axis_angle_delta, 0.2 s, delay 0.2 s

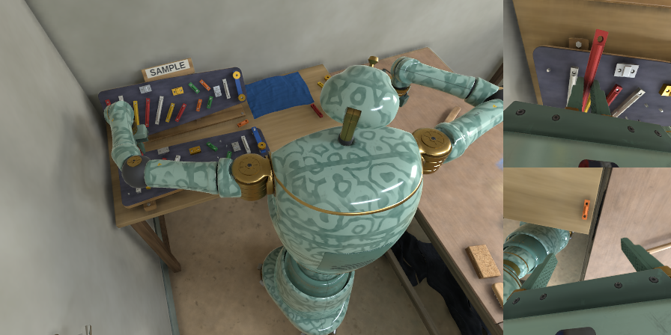R 389 -310 175, 1 1 -100, 56 -83 0, 110. L 424 639 121, 0 0 -100, 2 -100 0, 13. Base. Camera -377 269 1120, 54 -4 -84, -14 -99 -5

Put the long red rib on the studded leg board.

right position: 0.0 0.0 0.0
left position: 0.0 0.0 0.0; gripper: 0.0
base: 3.3 0.5 9.2
